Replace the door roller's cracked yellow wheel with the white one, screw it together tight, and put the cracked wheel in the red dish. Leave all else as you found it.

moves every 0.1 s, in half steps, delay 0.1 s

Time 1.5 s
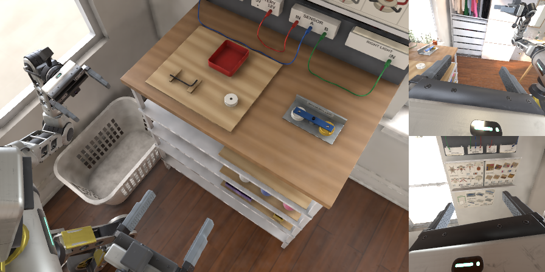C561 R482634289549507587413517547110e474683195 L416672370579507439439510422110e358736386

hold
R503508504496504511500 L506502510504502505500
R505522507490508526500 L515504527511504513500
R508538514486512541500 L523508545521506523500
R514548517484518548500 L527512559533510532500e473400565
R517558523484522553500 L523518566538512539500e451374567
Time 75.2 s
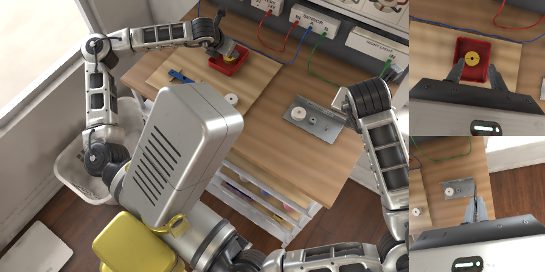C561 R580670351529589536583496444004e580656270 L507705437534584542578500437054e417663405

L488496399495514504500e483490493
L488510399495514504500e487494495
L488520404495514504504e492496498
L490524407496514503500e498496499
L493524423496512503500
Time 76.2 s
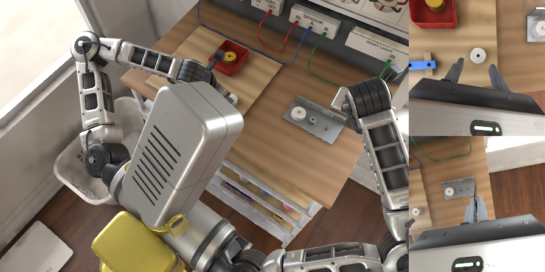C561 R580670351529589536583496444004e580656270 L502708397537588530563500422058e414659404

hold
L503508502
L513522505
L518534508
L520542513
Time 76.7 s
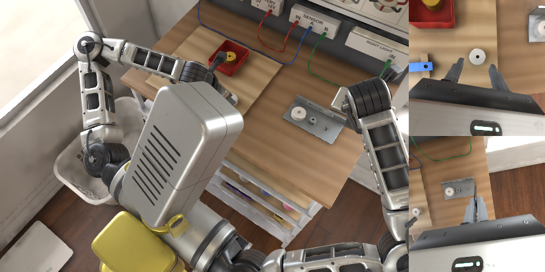C561 R580670351529589536583496444004e580656270 L504712398537588530563500422058e415660404

L517540514
L516536512
L509524508
L504510505
hold
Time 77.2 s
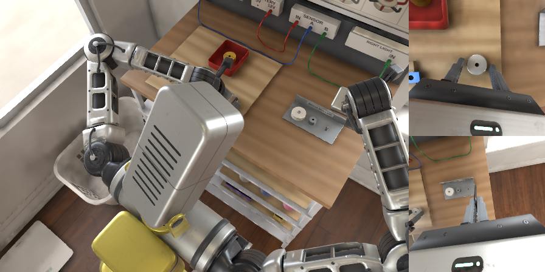C561 R580670351529589536583496444004e580656270 L508720401537588530563500422058e419664406

hold
L500500500500500500460
L500500500500500500460
L500500500500500500460
L500500500500500500490
L500500500500500500490
L500500500500500500490
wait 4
L500478500e498486495
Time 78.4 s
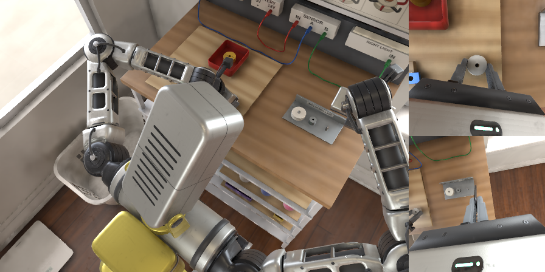C561 R580670351529589536583496444004e580656270 L508721401537588530563500422043e419665406

L504458497500502500500e498476492
L520444488500508500500
L543442481499514502500
L569456470499524502500
L590474463499532502500
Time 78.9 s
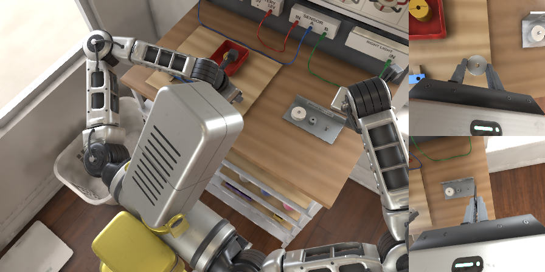C561 R580670351529589536583496444004e580656270 L513710399538588528559500419043e423659405

L598484456499534502500
L599488455499534502500e589496484
L599494455498534499500e587502480
L600502457499534497500e583512478
L600510457499536497500e583520475
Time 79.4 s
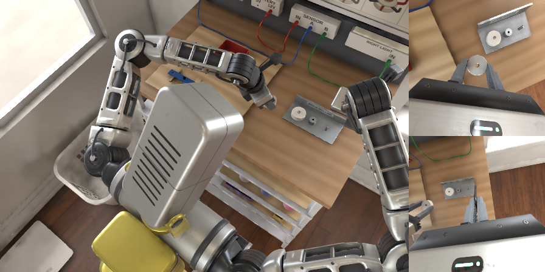C561 R580670351529589536583496444004e580656270 L539705387543589514531500405043e446658401

L598516456500536496500
L594520459502532497500
L588522462502530497500
L568516472500524496500
L545510482500516496500
